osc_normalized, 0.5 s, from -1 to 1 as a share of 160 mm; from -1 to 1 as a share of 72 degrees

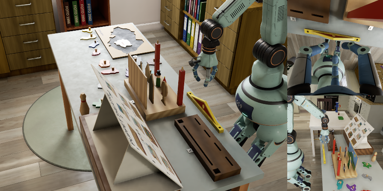R 322 10 1045, 0 0 -100, -34 -94 0, 41, tips 0 -28 147, 24 14 147, -24 14 146. Base. Camera 1045 1132 1878, -29 -76 -58, -94 35 1

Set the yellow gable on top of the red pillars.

[-0.043, 0.025, -0.473, -0.001, 0.005, -0.115, 0.43, 0.000, 0.000, 0.000, 0.000, 0.000, 0.000, 0.000, 0.000, 0.000, 0.000, 0.000, 0.000]
